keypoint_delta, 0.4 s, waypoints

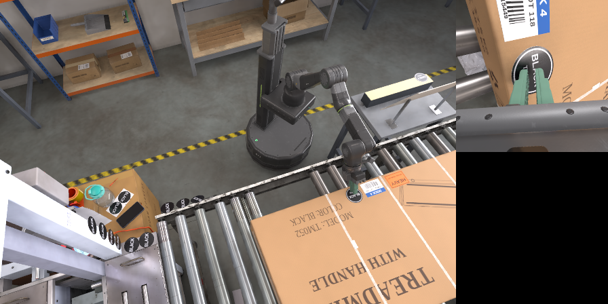R 528 1267 516, 18 83 -53, 26 -56 -79, 10. Base. Camera 2158, -5 86 51, 100 6 0

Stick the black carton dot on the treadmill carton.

R503488498502495494497506509 B500501500
